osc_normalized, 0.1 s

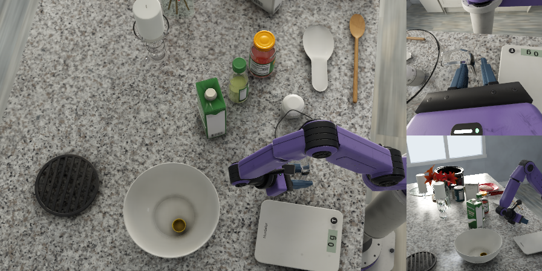R 310 45 79, -77 -27 -58, -33 94 0, 31. Camera 440 505 1520, 10 -35 -93, -98 -17 -4

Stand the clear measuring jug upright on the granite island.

[0.006, 0.003, 0.006, 0.000, 0.000, 0.000, 0.33]
